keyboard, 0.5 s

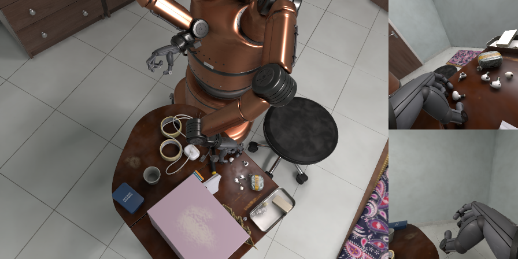R -89 928 690, -19 57 -80, -94 -35 -2, 18, tips 13 18 90, 14 61 91, 5 36 62, -9 34 55. L 181 1112 448, 21 90 -38, -88 0 -48, 22, tips 14 -15 91, 14 -63 92, 5 -36 60, -9 -34 54. Camera 1111, 3 89 46, 100 -4 0

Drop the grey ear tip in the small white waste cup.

L> r7 ring 0 0 1
